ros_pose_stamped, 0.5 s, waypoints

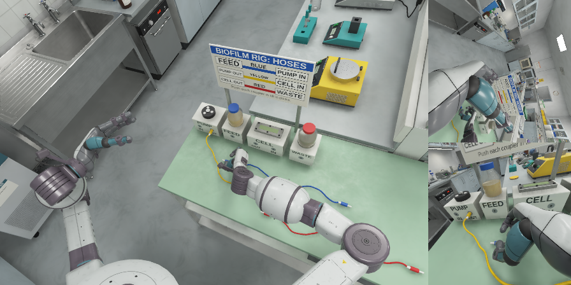R 779 -28 49, 22 63 -75, 93 -37 -4, 12, tips 24 35 133, 26 81 135, 9 54 93. L 589 178 558, 56 -83 1, -78 -52 36, 119, tips 21 13 152, 30 -130 154, 6 -130 154. Base. Camera 235 -300 1153, 48 28 -83, 24 -95 -18
right_pose: {position: {x: 0.7787, y: -0.0281, z: 0.0493}, orientation: {x: -0.777, y: -0.520, z: -0.283, w: 0.214}}
right_gripper: {position: 0.0122}
right_thumb: {thumb_x: 0.0241, thumb_y: 0.0351, thumb_z: 0.1335}
right_index: {index_x: 0.0258, index_y: 0.0812, index_z: 0.1354}
right_middle: {middle_x: 0.0087, middle_y: 0.0542, middle_z: 0.0928}
left_pose: {position: {x: 0.5889, y: 0.1785, z: 0.5583}, orientation: {x: 0.671, y: -0.212, z: 0.555, w: 0.443}}
left_gripper: {position: 0.1190}
left_thumb: {thumb_x: 0.0213, thumb_y: 0.0135, thumb_z: 0.1519}
left_index: {index_x: 0.0299, index_y: -0.1296, index_z: 0.1536}
left_middle: {middle_x: 0.0058, middle_y: -0.1301, middle_z: 0.1545}
base: {forward: 0.0000, left: 0.0000, turn_left: 0.000}

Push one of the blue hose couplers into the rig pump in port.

right_pose: {position: {x: 0.7720, y: -0.0584, z: 0.0268}, orientation: {x: -0.744, y: -0.572, z: -0.274, w: 0.211}}
right_gripper: {position: 0.0124}
right_thumb: {thumb_x: 0.0241, thumb_y: 0.0352, thumb_z: 0.1335}
right_index: {index_x: 0.0255, index_y: 0.0810, index_z: 0.1356}
right_middle: {middle_x: 0.0088, middle_y: 0.0543, middle_z: 0.0921}
left_pose: {position: {x: 0.5892, y: 0.1787, z: 0.5582}, orientation: {x: 0.671, y: -0.212, z: 0.556, w: 0.443}}
base: {forward: 0.0001, left: 0.0000, turn_left: 0.000}
